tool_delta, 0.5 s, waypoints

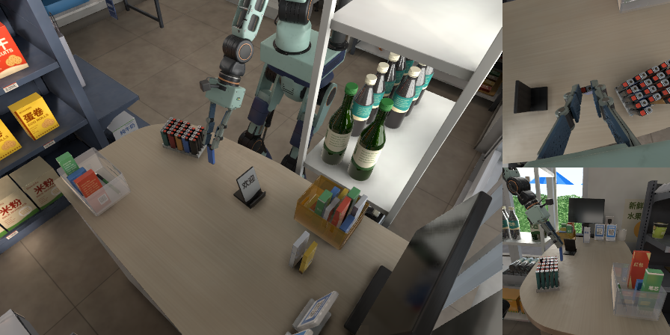R -120 746 719, -30 84 -45, -82 1 57, 20. Base. Camera 866, 0 77 63, 100 0 0

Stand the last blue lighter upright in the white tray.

R409589432511511486490 B500500500
